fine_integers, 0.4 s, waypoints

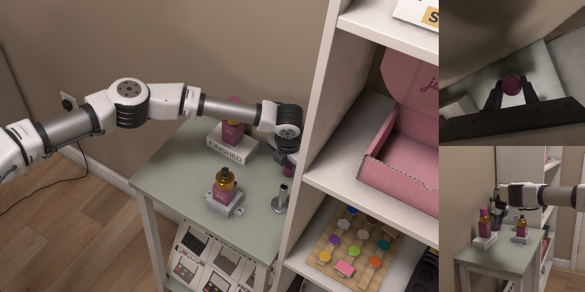R 904 -265 27, 20 1 -98, 0 -100 -1, 36. Camera 217 -721 1095, 43 46 -77, 73 -68 0
90375,-26479,2683,-31126,92,-3160,3621

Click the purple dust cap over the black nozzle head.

86999,-25673,16529,-31130,-44,-3179,3009
